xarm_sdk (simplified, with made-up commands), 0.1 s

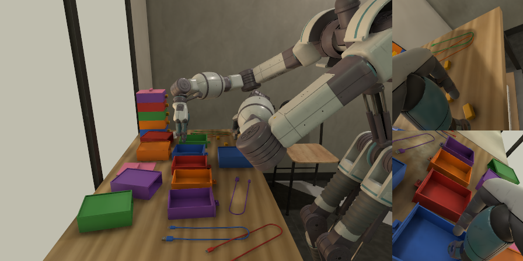R 688 -205 97, -2 0 -100, 9 100 -1, 3, tips 21 41 153, 24 75 155, 9 54 93. L 409 -300 53, 12 3 -99, -49 87 -4, 24, tips 21 -27 153, 22 -89 155, 9 -54 93. Base. Camera 591 970 509, 3 -95 -31, -100 -2 -3
right.set_servo_cartesian([688.0, -204.7, 97.2, -179.6, -0.9, 174.8])
right.set_gripper_position(20)
right.move_thumb(21.1, 41.3, 152.8)
right.move_index(23.9, 74.6, 154.9)
right.move_middle(8.5, 54.4, 93.0)
left.set_servo_cartesian([408.6, -300.0, 53.1, -177.9, 6.9, -150.6])
left.set_gripper_position(174)
left.move_thumb(21.2, -26.9, 153.0)
left.move_index(22.2, -89.0, 154.9)
left.move_middle(8.6, -54.4, 92.7)
base.move(0.0, 0.0, 0.0)

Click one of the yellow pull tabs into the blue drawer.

right.set_servo_cartesian([687.9, -204.6, 97.0, -179.6, -0.9, 174.8])
right.set_gripper_position(19)
right.move_thumb(20.9, 41.5, 153.3)
right.move_index(23.6, 74.2, 155.0)
right.move_middle(8.0, 54.4, 93.3)
left.set_servo_cartesian([408.8, -303.4, 36.2, -177.9, 6.8, -150.9])
left.set_gripper_position(176)
left.move_thumb(21.4, -27.2, 152.9)
left.move_index(21.9, -89.4, 154.8)
left.move_middle(8.5, -53.9, 92.8)
